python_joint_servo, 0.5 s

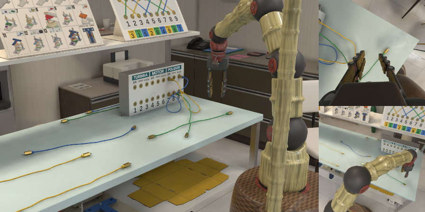R joints 33 9 22 85 -4 57 33, 536 -348 927, 7 -11 -99, -90 -44 -1, 44. Torso joints 26. Base. Camera -499 1280 1467, 62 -73 -30, -76 -65 0
arm.servo_j([0.578, 0.165, 0.378, 1.481, -0.068, 0.997, 0.569])
arm.gripper.move(0.044)
torso.move(0.026)
base.move(0.000, 0.000, 0.000)

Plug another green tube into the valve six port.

arm.servo_j([0.633, 0.129, 0.434, 1.568, -0.097, 0.933, 0.909])
